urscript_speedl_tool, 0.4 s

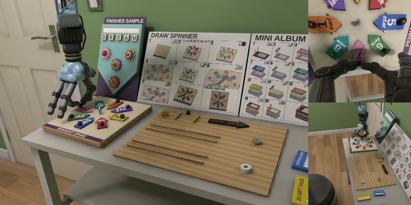R -326 449 1057, -4 100 -5, -61 -6 -79, 7, tips 0 -18 158, 30 111 167, 0 13 160, -30 111 167. Camera 495, -3 40 92, 100 8 0

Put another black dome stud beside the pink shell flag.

speedl(in_tool([-0.001, 0.001, -0.019, 0.00, 0.00, 0.00]), a=5)
rq_move(255)
set_thumb([0.000, 0.000, 0.000])
set_index([0.000, 0.000, 0.000])
set_middle([0.000, 0.000, 0.000])
set_ring([0.000, 0.000, 0.000])
